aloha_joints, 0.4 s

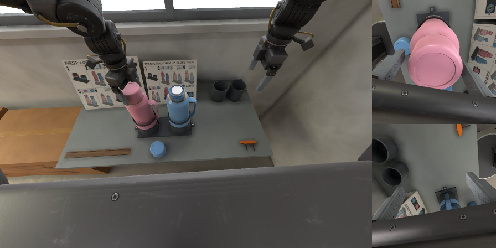R joints 131 36 -127 109 -69 27 -109, 500 -303 362, 0 0 -100, -100 7 0, 110. L joints 122 24 -123 111 -63 21 -115, 499 196 309, 0 0 -100, 95 -31 0, 100. Torso joints 735. Base. Camera 116 -4 694, 49 -3 -87, -6 -100 0
[2.136, 0.420, -2.140, 1.932, -1.095, 0.369, -2.007, 0.91, 2.293, 0.629, -2.224, 1.906, -1.212, 0.471, -1.895, 1.00, 0.735, 0.000, 0.000, 0.000]

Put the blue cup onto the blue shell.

[2.145, 0.422, -2.138, 1.931, -1.099, 0.380, -2.011, 0.91, 2.293, 0.629, -2.224, 1.906, -1.211, 0.470, -1.895, 1.00, 0.735, 0.000, 0.000, 0.001]
